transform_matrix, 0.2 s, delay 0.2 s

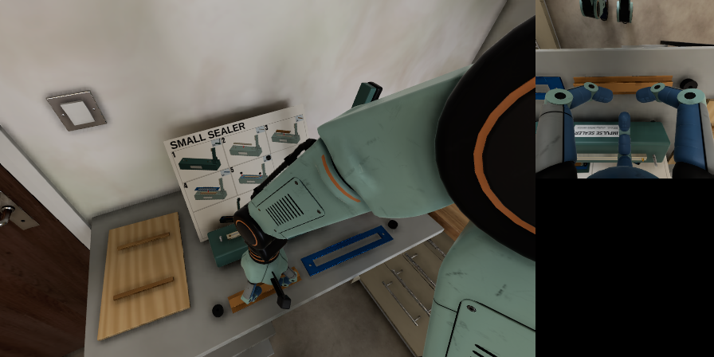R 274 123 57, 0 0 -100, 40 92 0, 36, tips 0 -26 132, 22 13 132, -23 13 132. Base. Camera 49 186 635, 68 -21 -71, -30 -96 0
matrix: -0.918 0.397 -0.002 0.274 0.397 0.918 -0.001 0.123 0.002 -0.002 -1.000 0.057; gripper: 0.036; thumb: 0.000 -0.026 0.132; index: 0.022 0.013 0.132; middle: -0.023 0.013 0.132
base: 0.000 0.000 0.000

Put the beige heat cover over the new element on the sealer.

matrix: -0.918 0.397 -0.002 0.274 0.397 0.918 -0.001 0.123 0.002 -0.002 -1.000 0.010; index: 0.022 0.012 0.132
